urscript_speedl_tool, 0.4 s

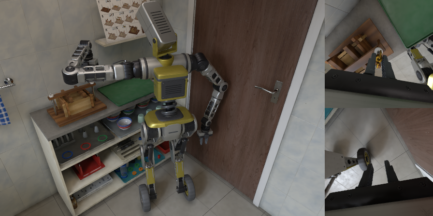R 321 1278 1450, 0 100 0, 96 0 27, 30. L -473 704 1459, 0 100 0, 99 0 -17, 16. Base. Camera 1743, 0 55 84, 100 0 0

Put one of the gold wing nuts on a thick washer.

speedl(in_tool([0.000, 0.000, 0.000, 0.00, 0.00, 0.00]), a=5) # right
rq_move(185) # right
speedl(in_tool([0.000, 0.000, 0.029, 0.00, 0.00, 0.00]), a=5) # left
rq_move(254) # left
set_base([0.000, 0.000, 0.000])
